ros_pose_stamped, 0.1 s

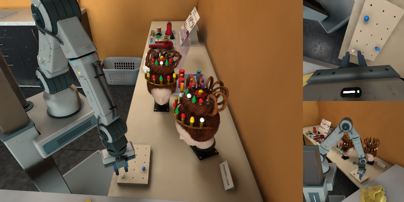R 49 -395 16, 0 0 -100, 90 -44 0, 24. Base. Camera -176 -779 674, 57 55 -61, 68 -74 -2
pose: {position: {x: 0.0494, y: -0.3946, z: 0.0156}, orientation: {x: -0.848, y: -0.530, z: 0.001, w: 0.001}}
gripper: {position: 0.0241}
base: {forward: 0.0000, left: 0.0000, turn_left: 0.000}

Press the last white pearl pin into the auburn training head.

pose: {position: {x: 0.0499, y: -0.3946, z: 0.0157}, orientation: {x: -0.848, y: -0.530, z: 0.001, w: 0.001}}
